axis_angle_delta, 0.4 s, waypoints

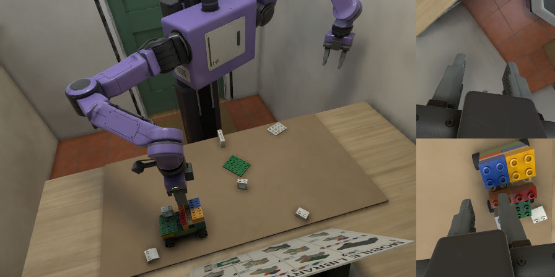R 442 -476 135, 0 -1 -100, 86 -52 1, 32. L 396 328 176, 0 0 -100, -95 -30 0, 48. Base. Camera 829 -623 754, -58 39 -71, 64 76 -10

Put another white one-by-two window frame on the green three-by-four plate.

right position: 3.3 14.9 -1.7; rotation: 0.04 0.00 -1.00 15.3
left position: 0.0 0.0 0.0
base: 0.0 0.0 0.0
